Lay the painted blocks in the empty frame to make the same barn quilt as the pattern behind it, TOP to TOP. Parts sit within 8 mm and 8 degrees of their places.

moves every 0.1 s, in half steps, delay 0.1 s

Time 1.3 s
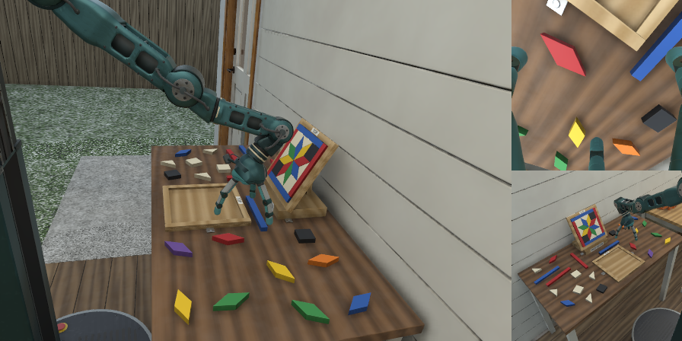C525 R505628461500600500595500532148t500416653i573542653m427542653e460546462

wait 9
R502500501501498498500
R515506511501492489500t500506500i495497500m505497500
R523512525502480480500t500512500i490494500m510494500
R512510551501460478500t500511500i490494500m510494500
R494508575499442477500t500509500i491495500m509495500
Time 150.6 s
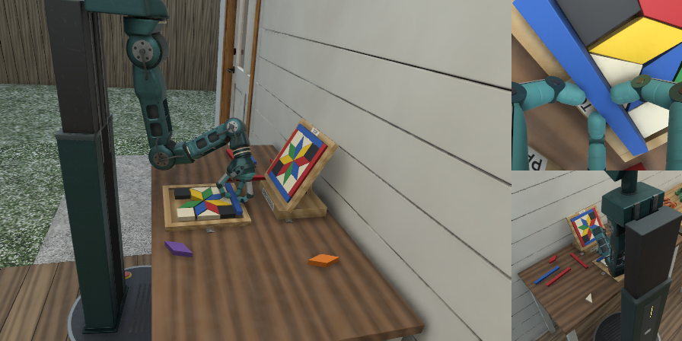C525 R495648509483598495431492572027t500479635i521512636m483510635e433619525

Rt500494501i503502500m494504501
Rt500494502i504502501m493504502
Rt500496501m495503501
hold
hold
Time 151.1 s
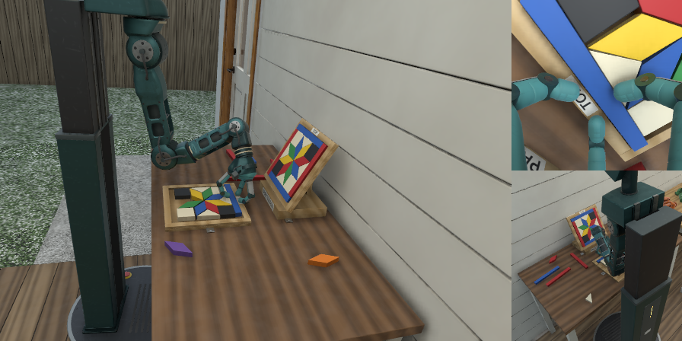C525 R495648509483598495431492572039t500472637i524514636m476514637e433619525

hold
R500492500t500501500
R499484502t500498500i502501500m498501500
R489474512501498498500t500497500i503502500m497502500
R474468529501496498500
R459472564502488497500
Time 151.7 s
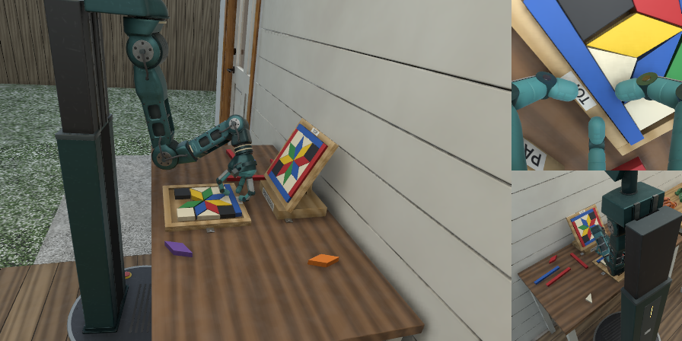C525 R495645510484599495431492572043t500470637i526515637m474515637e434619525

R453482595506480494500
R464490615507472495500
R488494622507466495500
R516498625507468495500
R539502621507472495500
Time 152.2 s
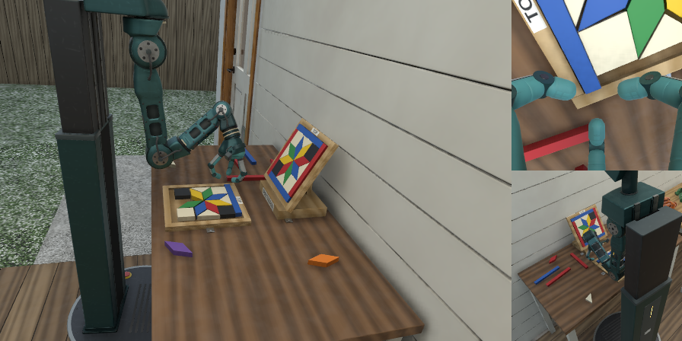C525 R486641534489599496418494556047t500469637i527516637m472516637e427620528

R555506617505478496500
R566508611505484496500
R573508606505490496500
R580510601504494493500
R587510598
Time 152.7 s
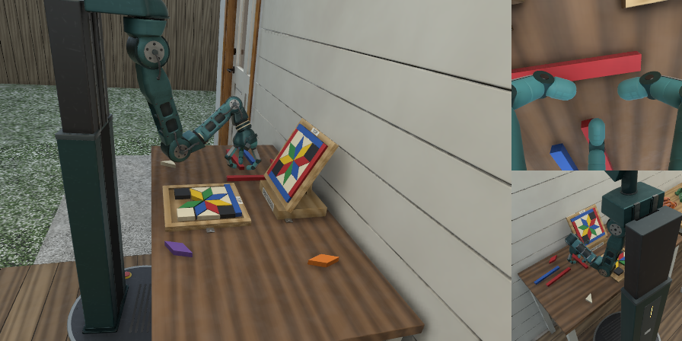C525 R500642564494600497409495541047t500469637i527516637m472516637e441616539

R590510593503500495500
R594510590503502495500
R596512587503502495500
R591510579503504495500
R583508568503504495500
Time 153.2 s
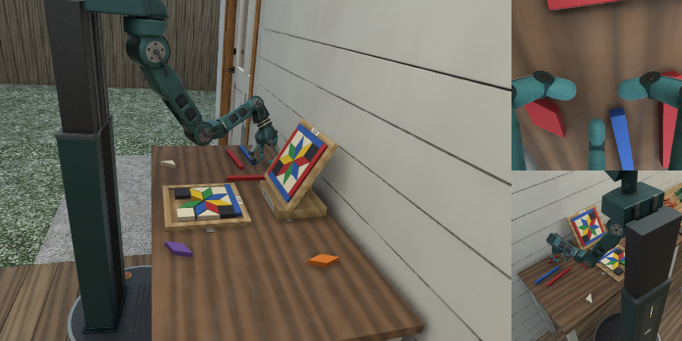C525 R523645588497600498408498540047t500469637i527516637m472516637e459604556

R562506549
R540504530502502497500
R520502514
hold
hold
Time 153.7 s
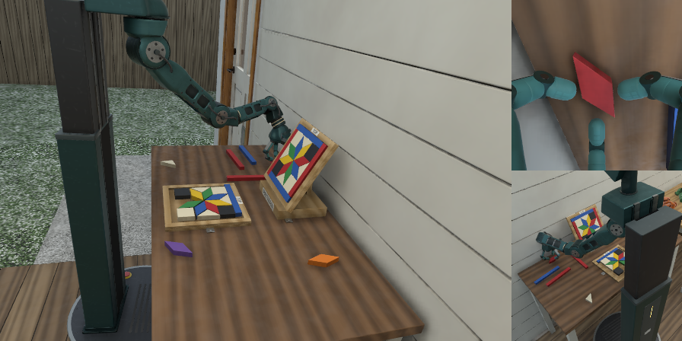C525 R537646600499600499409500542047t500469637i527516637m472516637e470591566

R503510499
R504522500501500498500t500501500i498499500m502499500
R504522500i497499499m502499499
R501514498t500502499i496498498m504498498
R501506498t500500499i499499500m502499500
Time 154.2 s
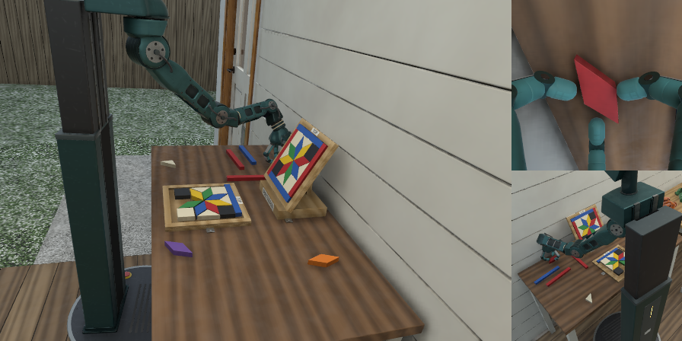C525 R538650600500600500409500542045t500469637i526515637m473515636e470591565

Rt500501500m500500501
hold
Rt500503500i498499500m502499500
Rt500505500i496498500m504497500
Rt500505500i496498500
Rt500500499i499499499m501499499
Rt500501498i495497497m504498497
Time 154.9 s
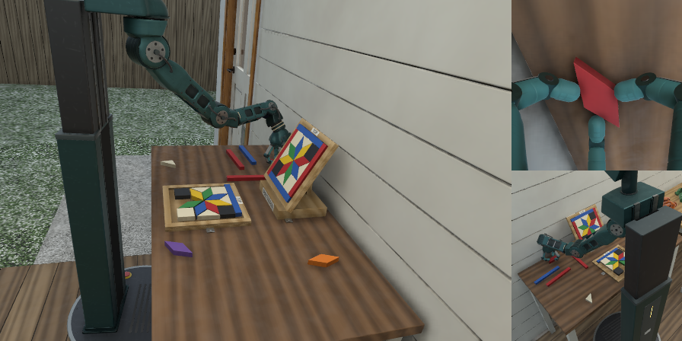C525 R538650599501600500409501542039t500473637i524514637m476514637e470591565

hold
hold
Ri496498498m503499498
Rt500501500i497498499
hold
hold
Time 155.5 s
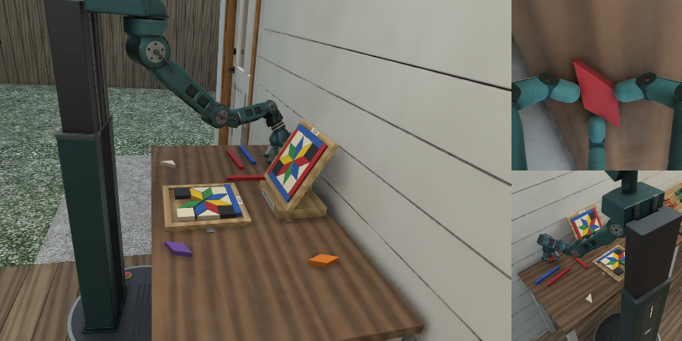C525 R538650599501600500409501542039t500473636i524514637m476514636e470591565

R500488500i497498498
R499472502503502499500
R496454502512510495500m502499499
R487448499523522492500
R456462484540548495500
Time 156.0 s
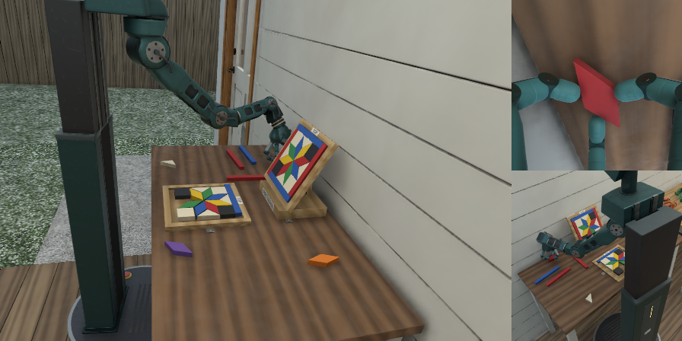C525 R538645600502600503411500545039t500473636i525514636m476514636e469593564

R426480469553572500500i496498498m503499499
R408488455560586504500m503499499
R411484447563590503500i495497498m503499499
R428472440564590500500m503499499
R448460438566588494500m503499499
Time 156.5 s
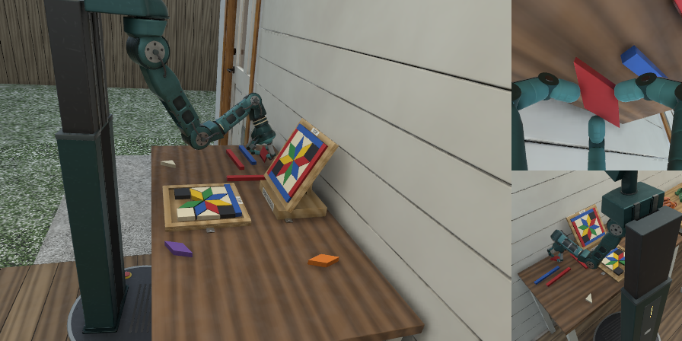C525 R521638593520589542452471583039t500473636i524514636m476514636e453610548

R464452431566586489500i496498498m504499499
R469448420566586489500m504499498
R470452407564588493500m504499498
R473458397563590499500m503499498
R491470396561592502500m503499499
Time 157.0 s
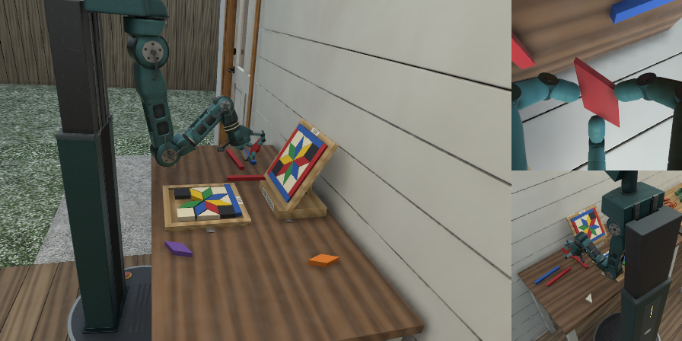C525 R511625574566555551511425565039t500473636i525514637m476514636e429619530

R511480400558594508500m503500499
R521492399556596511500m503500499
R523502396556596511500m503500499
R511510391553596512500
R497516388552596514500m502500500
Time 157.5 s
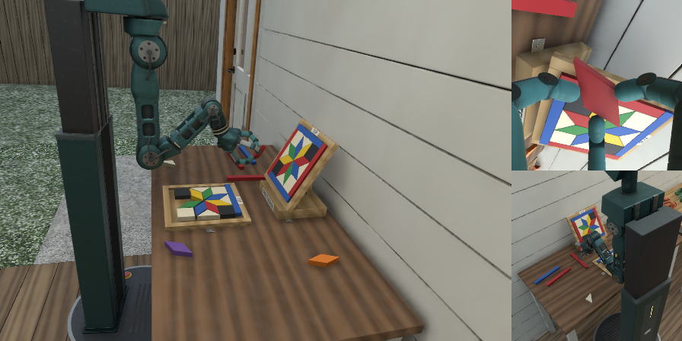C525 R513620545590543507543410493039t500472636i525514637m477513636e419620525

R483522389552596514500m502500500
R469528393551598515500m502500500
R455532401550598517500m502500499
R443534410551598515500m502500499
R434536421551598515500m502500499
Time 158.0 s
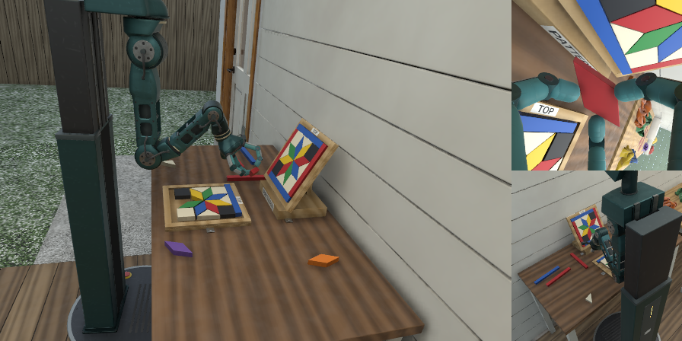C525 R507627516566563459515435425039t500472636i525514637m477513637e420620525

R428536433549596514500m502501499
R430532449550596513500
R438526460552596506500m502501499
R457518466552598502500m502501500
R475514472554596498500m502501500
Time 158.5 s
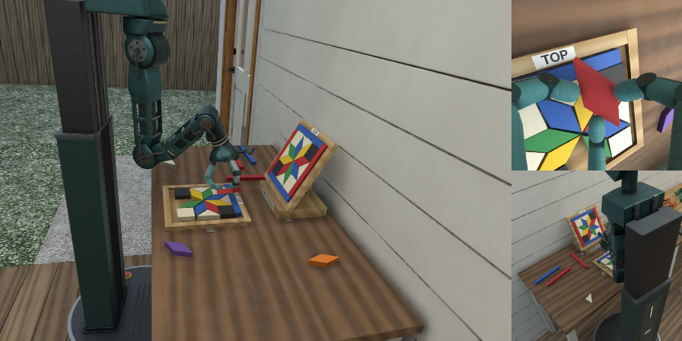C525 R488636499518589459447473419039t500472636i525514637m477514636e419620526

R495510472552588498500m502501500
R507508472548578497500i496497497m502500499
R506504481535556499500i495497497m502500499
R500504488522534501500m503500499
R498502496511516501500i496497498m502500499
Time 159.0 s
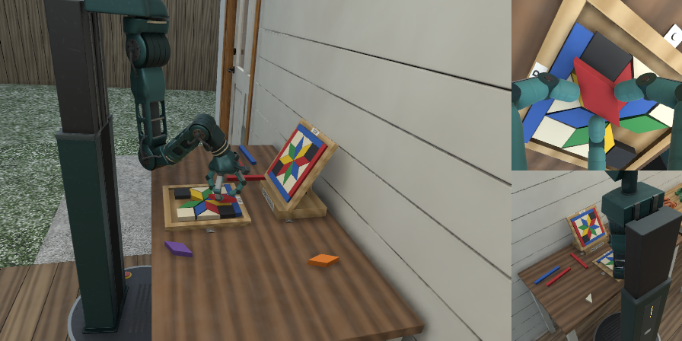C525 R486639493501600495404500471039t500472636i525514636m477514637e424620522

Ri497497498m501501499
Rm501501499
Rm502501499
Ri496497498m502501500 B499500500
Ri496497498m502500500 B490500499
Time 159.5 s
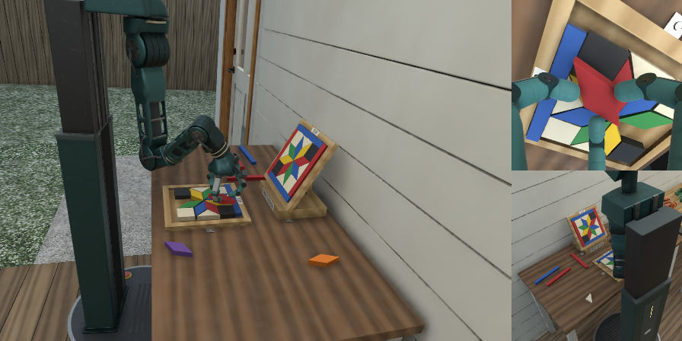C525 R485639493500600500403500478039t500472636i524514636m476514636e425620522

Ri496497498m502500500 B475500498
Ri496497498m502501499 B460500501
R489496499501500498500i496497498m502501499 B454499506
Ri496497498m502501499 B457499505
Ri496497498m502501500 B468499505
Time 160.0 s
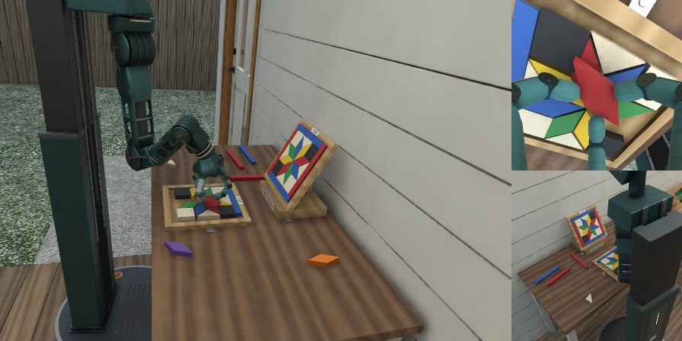C525 R471639490500600500402500480039t500472636i524514636m476514636e411620520

Ri496497498m502501500 B485499506
Ri496497498m502501500 B494499516
Ri496497498m502501499 B491499529
Ri496497498m502501499 B484498544
Ri496497498m502501499 B480498554
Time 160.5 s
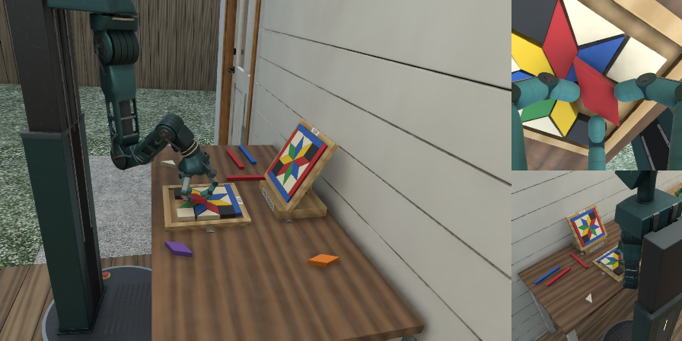C525 R463640492500600500403500475039t500472636i524514636m476514637e401620519

Ri496497498m502501499 B480498552
Ri496497498m502501500 B485498538
Ri496497498m502501500 B493499519
Ri496497498m502501500
Ri496497498m502501499
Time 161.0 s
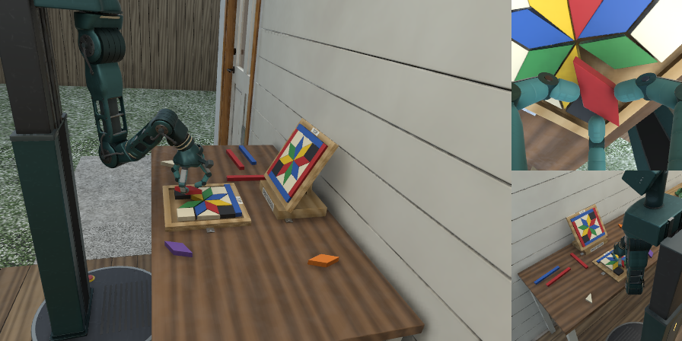C525 R457639503501600500408501461039t500472636i524514636m476514637e393620521

Ri496497498m502501499
Ri497497498m502501499
Ri497497498m502501500
Ri496497498m502501500
Ri496497498m502501500
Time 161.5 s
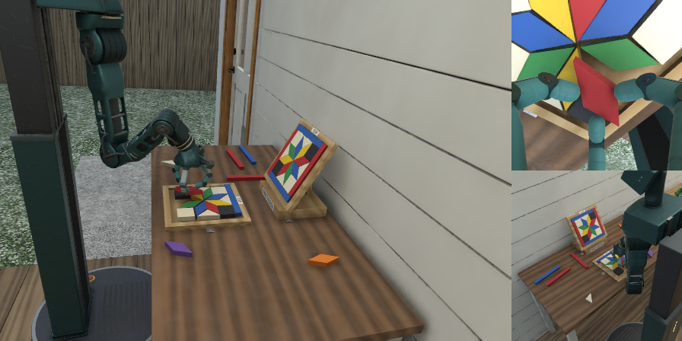C525 R457639503500600500408500462039t500472636i524514636m476514636e393620521

Ri496497498m502501499
Ri497497498m502501499
Ri497497498m502501499
R500504500i496497498m502501500 B500500500
R500512500i496497498m502501500
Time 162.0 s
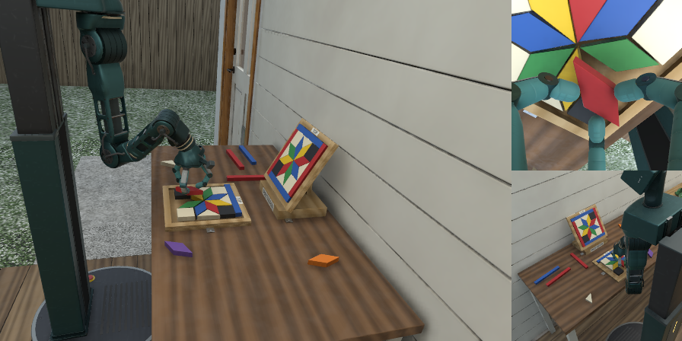C525 R457639503500600500408500462039t500472636i524514636m476514636e393620521

R498516499i496497498m502501500
R498516499i497497498m502501499
R499512497i497497498m502501499
Ri496497498m502501499
R500502500i496497498m502501499
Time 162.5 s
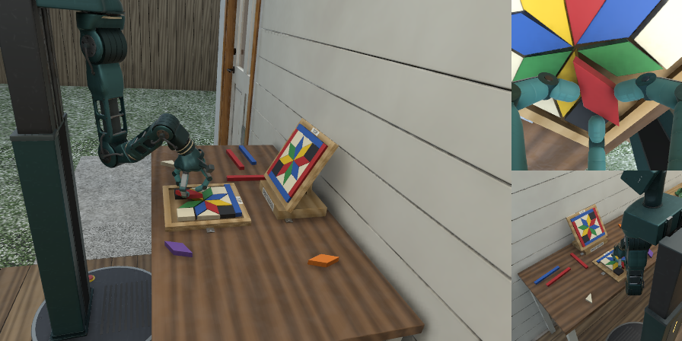C525 R457643503500600500408500462039t500472636i524514636m476514636e391620522

Ri497497498m502501499
Ri497497498m502501500
Ri497497498m502501500
R499504502499498502500i496497498m502501500
R499510502i496497498m502501499
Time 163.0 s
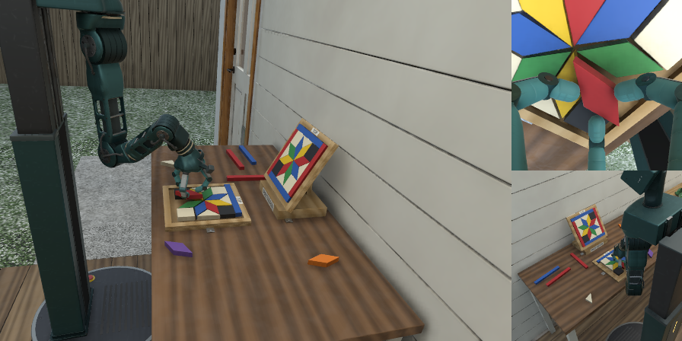C525 R457643503500600500408500462039t500472636i524514636m476514637e391620522

R499520502i497497498m502501499
R500522500t500501500i498498499m501500500
R500518500t500501500i499500500
R500510500t500499500i501501500m499501500
Rt500498500i502501500m498501500
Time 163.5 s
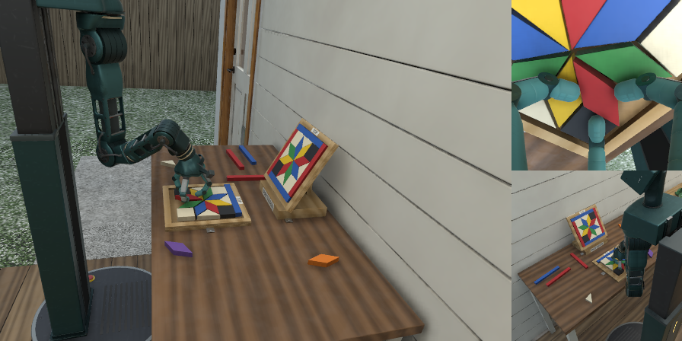C525 R457647503500600500408499461039t500472637i525514636m476514637e389620523

Rt500497500i503501500m497502500
Rt500496500
Rm497502500
hold
Rt500498501
R504492509500496500500t500503500i497498500m503498500
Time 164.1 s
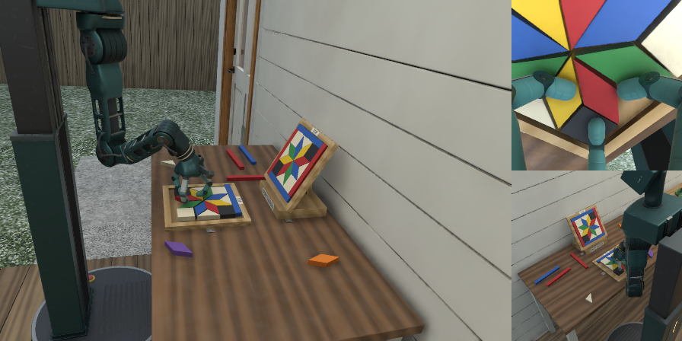C525 R457647503500600500408500461046t500469636i527516636m473515636e389620523

R508476526500488500500t500504500
R520470558500476500500t500504500
R535478596500460500500
R543488622500450500500t500503499i497498498m503498499
R546492630500448500500t500500499i499499500m501499500
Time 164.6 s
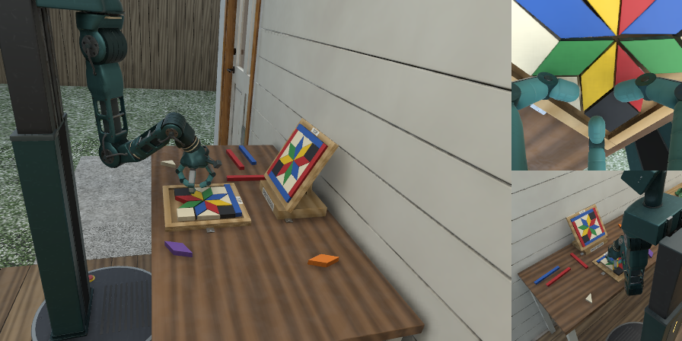C525 R461643514500600499416499446039t500472636i524514636m476514636e393620522

R545494631502452501500t500502499i497498499m503498499
R545498631503454499500t500499501i501501501m499501501
R546502630503458499500
R546504630503462499500
R545506631503464499500
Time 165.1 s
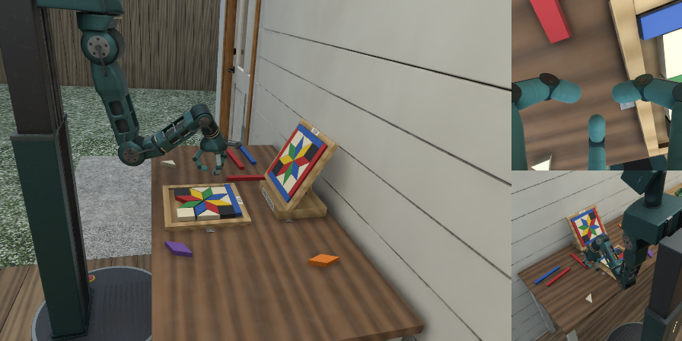C525 R473642548500600498446498416036t500473636i523513636m477513636e407618526

R545510631503468499500
R546514630503470499500
R547516631503474499500
R546516625503476499500
R542518616503480499500
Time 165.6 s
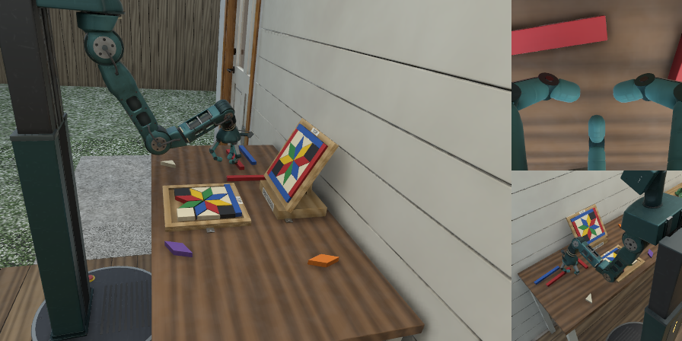C525 R486645585500600499474499403038t500473636i524514636m477514636e427608544

R534516593503484499500
R523510564503490499500
R513504533
R506502513501498498500
hold
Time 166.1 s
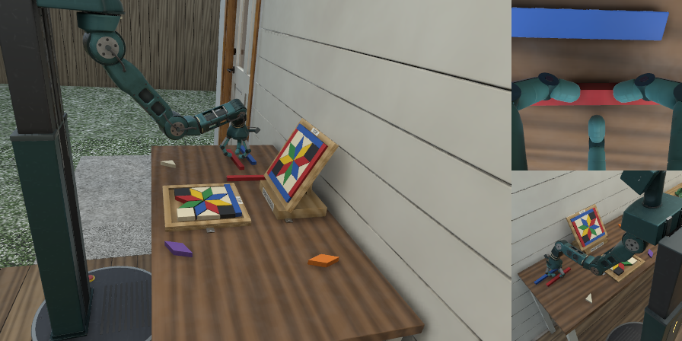C525 R492648603499600499484499401038t500473636i524514636m477514636e434601552

hold
hold
R501510498503502499500
R501520498t500503500i498499500m502499500
R501522498t500502499i498499499m502499499
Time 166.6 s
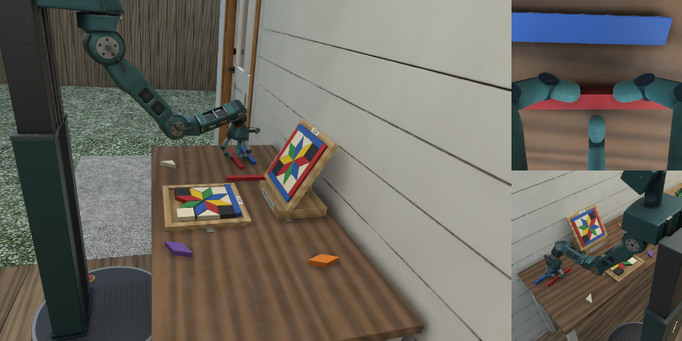C525 R492649603500600500484500401038t500473636i523514636m477514637e434601552

R501516498t500504499i496497498m505497498
Rt500499500i499500500m501500500
Rt500501499i498499499m502499499
Rt500503499i496498498m504498498
Rt500505498i494497497m506497497
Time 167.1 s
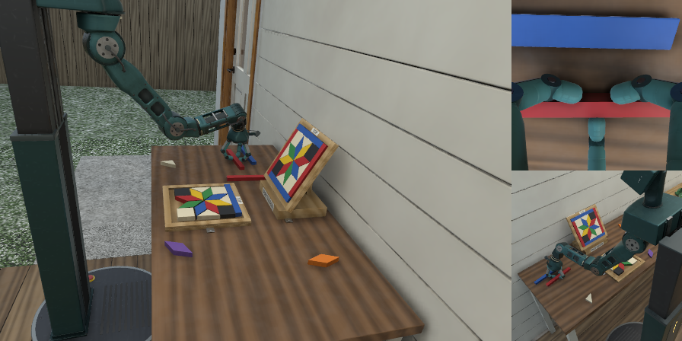C525 R492652603500600500484500401032t500475635i521512635m479512636e433601551

hold
Rt500504499i495497498m507496497
hold
hold
Rt500501499i498499499m505497498
R500498500
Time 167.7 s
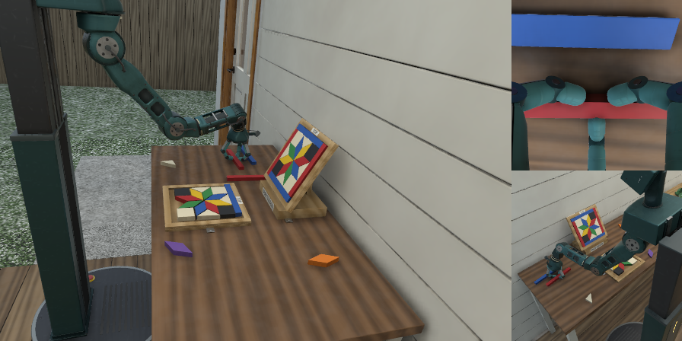C525 R492652603500600500484500401027t500479635i518510635m480512635e433602551

R500488500
R503470499501498498500
R515444497498494492500
R530426487494484483500
R550434462482458471500
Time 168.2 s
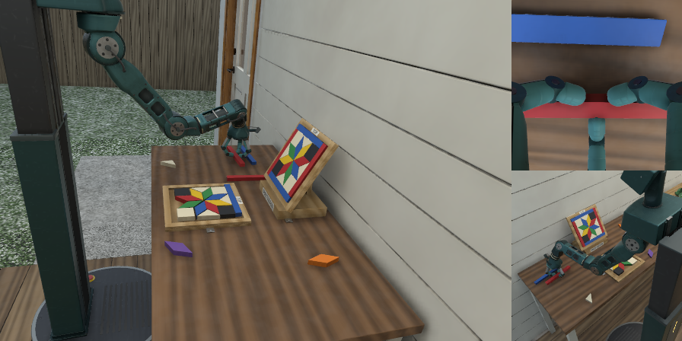C525 R494646603502600500486500401027t500479635i518510635m479512636e434601552

R560456435469434466500
R542476418460418477500
R523484416457410487500
R538480437465408480500i497498499
R566470464478406469500t500502499i497498498m506496497
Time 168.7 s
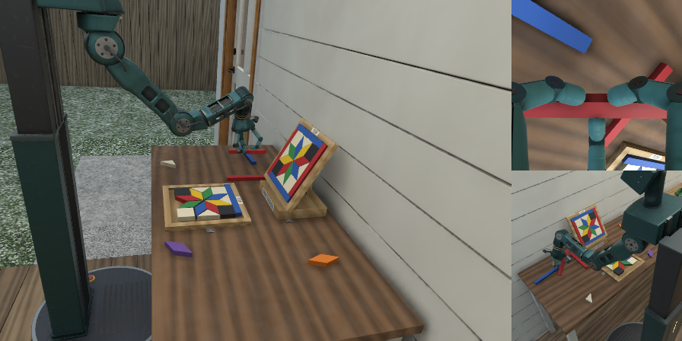C525 R505635586529594484540473413028t500478635i518510635m479512636e440597551

R580462486487406458500i496498498m507496497
R577460498492406454500
R563458503490406453500
R543458506487406454500
R519464504485406454500
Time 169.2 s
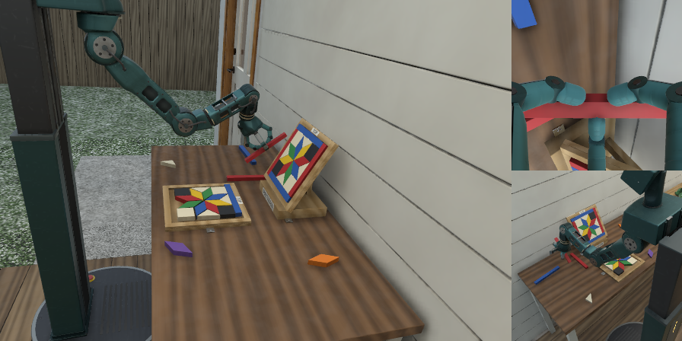C525 R524625582564576513575441472027t500479635i518510635m480512636e443596547

R499470497482406455500
R477478492478406458500
R461486484473406459500
R440498475469406462500
R423508465465408464500
